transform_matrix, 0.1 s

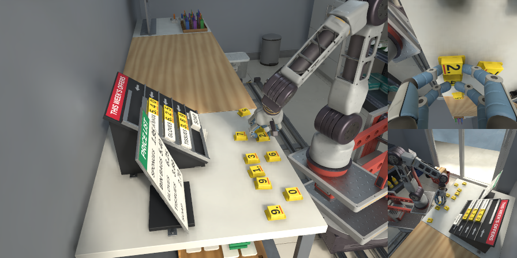R 599 -106 28, -18 -44 -88, 92 -39 0, 33, tips 18 -23 146, 18 25 147, -18 11 142, -18 -10 142. Base. Camera 1222 575 629, -38 -75 -55, -88 47 -4
matrix: 0.339 0.923 -0.183 0.599 0.813 -0.385 -0.436 -0.106 -0.473 -0.001 -0.881 0.028; gripper: 0.033; thumb: 0.018 -0.023 0.146; index: 0.018 0.025 0.147; middle: -0.018 0.011 0.142; ring: -0.018 -0.010 0.142
base: 0.000 0.000 0.000

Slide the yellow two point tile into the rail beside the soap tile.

matrix: 0.339 0.923 -0.183 0.599 0.813 -0.385 -0.436 -0.106 -0.473 -0.001 -0.881 0.033; gripper: 0.018; thumb: 0.018 -0.010 0.143; index: 0.018 0.005 0.141; middle: -0.018 0.007 0.141; ring: -0.018 -0.007 0.142
